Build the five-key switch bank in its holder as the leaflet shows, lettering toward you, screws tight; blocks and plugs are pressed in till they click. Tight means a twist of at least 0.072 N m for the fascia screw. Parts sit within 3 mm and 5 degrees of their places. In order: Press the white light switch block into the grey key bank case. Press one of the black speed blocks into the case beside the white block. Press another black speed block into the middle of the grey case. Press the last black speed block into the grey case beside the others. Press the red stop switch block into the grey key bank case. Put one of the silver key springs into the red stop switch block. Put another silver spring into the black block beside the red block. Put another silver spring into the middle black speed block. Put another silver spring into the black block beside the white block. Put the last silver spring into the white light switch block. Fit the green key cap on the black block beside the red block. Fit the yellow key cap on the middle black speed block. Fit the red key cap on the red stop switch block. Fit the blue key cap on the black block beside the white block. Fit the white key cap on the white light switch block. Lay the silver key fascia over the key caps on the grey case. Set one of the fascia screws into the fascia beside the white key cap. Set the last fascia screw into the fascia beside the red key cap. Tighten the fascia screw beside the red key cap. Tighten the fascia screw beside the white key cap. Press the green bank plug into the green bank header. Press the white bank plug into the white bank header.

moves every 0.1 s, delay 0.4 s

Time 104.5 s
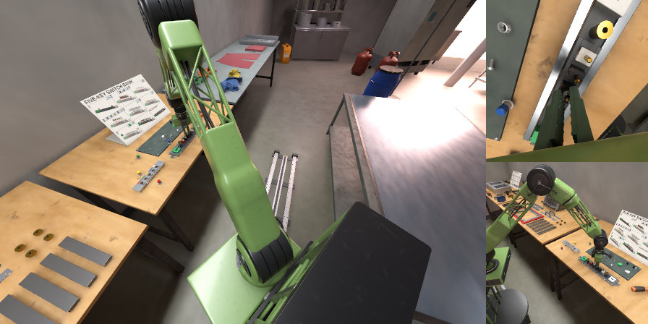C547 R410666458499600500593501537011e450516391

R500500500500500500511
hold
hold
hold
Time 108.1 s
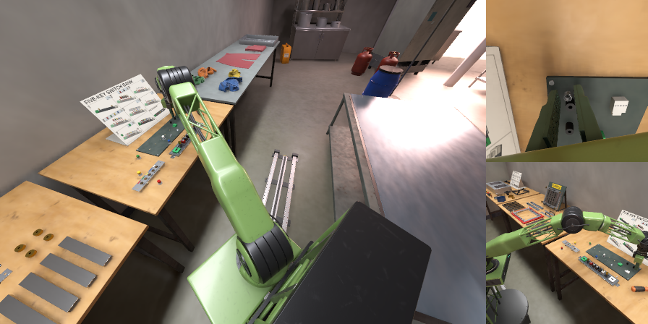C547 R373671516500600500600500495022e430571422

hold
R500500500500500500486
hold
hold
hold
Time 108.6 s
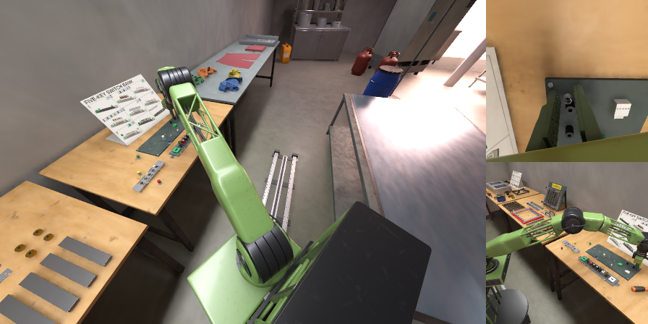C547 R373672516500600500600500495022e430571422

hold
hold
hold
hold
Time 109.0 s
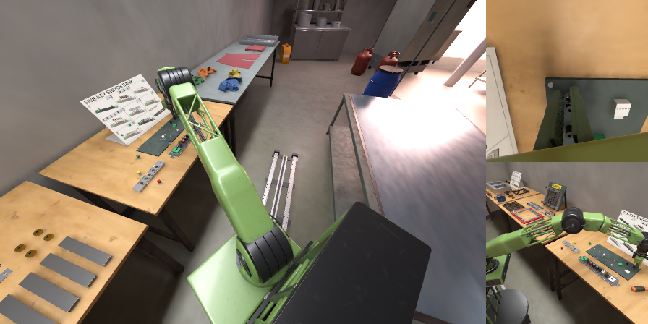C547 R373672516500600500600500495011e430571422

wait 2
R500499500
R500495500
R500489500
R500480499
R501474498
R507471491
R513474483
